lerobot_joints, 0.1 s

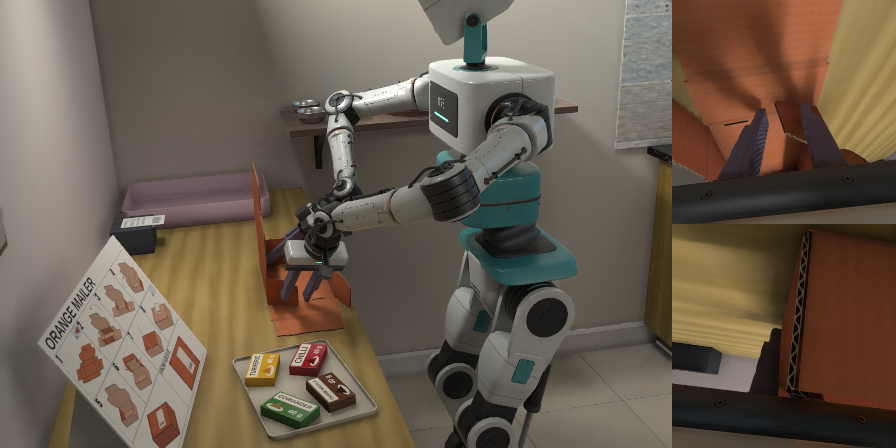R joints 77 37 -120 111 3 -69 113, 553 -162 826, 81 0 -58, 0 100 0, 9. L joints 80 46 -104 100 83 -35 -28, 516 100 836, 28 -50 -82, 96 19 21, 40. Torso joints 378. Base. Camera 657 1623 1554, -15 -93 -34, -98 17 -5
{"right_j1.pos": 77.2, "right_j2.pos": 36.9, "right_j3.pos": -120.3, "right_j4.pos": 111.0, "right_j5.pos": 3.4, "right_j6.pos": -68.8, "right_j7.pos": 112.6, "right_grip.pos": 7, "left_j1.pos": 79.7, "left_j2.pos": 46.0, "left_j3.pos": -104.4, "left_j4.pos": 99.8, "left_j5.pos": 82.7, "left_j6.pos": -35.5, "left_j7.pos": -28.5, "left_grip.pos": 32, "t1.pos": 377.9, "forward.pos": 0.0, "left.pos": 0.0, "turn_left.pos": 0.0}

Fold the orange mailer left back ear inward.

{"right_j1.pos": 76.7, "right_j2.pos": 36.6, "right_j3.pos": -120.3, "right_j4.pos": 110.7, "right_j5.pos": 2.8, "right_j6.pos": -69.8, "right_j7.pos": 113.1, "right_grip.pos": 5, "left_j1.pos": 78.0, "left_j2.pos": 40.6, "left_j3.pos": -102.1, "left_j4.pos": 105.8, "left_j5.pos": 60.6, "left_j6.pos": -43.5, "left_j7.pos": -2.0, "left_grip.pos": 31, "t1.pos": 377.2, "forward.pos": 0.0, "left.pos": 0.1, "turn_left.pos": 0.0}
